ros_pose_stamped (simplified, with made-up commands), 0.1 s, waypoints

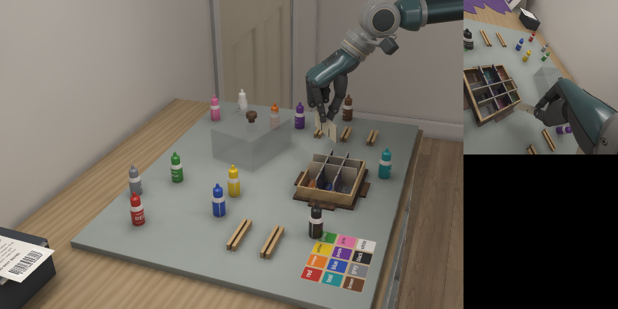R 473 -321 110, 1 3 -100, 84 54 2, 0, tips 15 37 124, 17 50 125, 7 44 66, -10 40 59, -21 40 53. Base. Camera 222 691 596, 37 -79 -48, -92 -40 -5
pose: {position: {x: 0.4731, y: -0.3205, z: 0.1099}, orientation: {x: -0.482, y: -0.876, z: -0.016, w: 0.003}}
gripper: {position: 0.0000}
thumb: {thumb_x: 0.0146, thumb_y: 0.0375, thumb_z: 0.1243}
index: {index_x: 0.0168, index_y: 0.0502, index_z: 0.1253}
middle: {middle_x: 0.0066, middle_y: 0.0437, middle_z: 0.0660}
ring: {ring_x: -0.0096, ring_y: 0.0399, ring_z: 0.0586}
little: {little_x: -0.0212, little_y: 0.0397, little_z: 0.0534}
base: {forward: 0.0000, left: 0.0000, turn_left: 0.000}

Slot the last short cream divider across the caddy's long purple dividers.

pose: {position: {x: 0.4653, y: -0.2983, z: 0.1142}, orientation: {x: -0.403, y: -0.915, z: -0.022, w: 0.004}}
thumb: {thumb_x: 0.0168, thumb_y: 0.0495, thumb_z: 0.1201}
index: {index_x: 0.0191, index_y: 0.0403, index_z: 0.1209}
middle: {middle_x: 0.0066, middle_y: 0.0437, middle_z: 0.0642}
ring: {ring_x: -0.0097, ring_y: 0.0410, ring_z: 0.0565}
little: {little_x: -0.0213, little_y: 0.0408, little_z: 0.0521}
base: {forward: -0.0002, left: -0.0004, turn_left: 0.000}
